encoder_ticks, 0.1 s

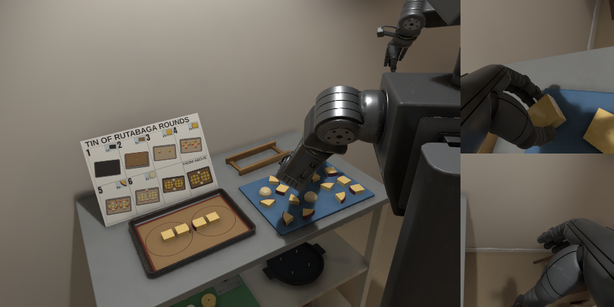R joints 123 13 -110 88 86 -69 77, 568 21 429, 0 0 -100, 100 0 0, 81, tips 13 -10 103, 18 89 104, 3 90 105, -11 90 102, -24 88 86. L joints 28 18 -22 73 18 -58 12, 615 211 50, 0 0 -100, -100 8 0, 30, tips 13 -18 105, 20 -61 105, 5 -61 105, -8 -34 50, -18 -34 45. Torso joints 863. Base. Camera -582 280 781, 83 21 -51, 21 -98 -6
3445,2191,795,3052,3029,1264,2926,81,13,-10,103,18,89,104,3,90,105,-11,90,102,-24,88,86,2362,2250,1798,2884,2250,1390,2186,30,13,-18,105,20,-61,105,5,-61,105,-8,-34,50,-18,-34,45,863,0,0,2048

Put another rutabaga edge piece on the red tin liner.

3446,2190,795,3053,3029,1263,2927,81,13,-10,103,18,89,104,3,90,105,-11,90,102,-24,88,86,2294,2307,1833,3014,2264,1334,2211,16,14,-33,101,19,-53,104,5,-54,103,-8,-35,48,-18,-35,43,862,0,0,2048
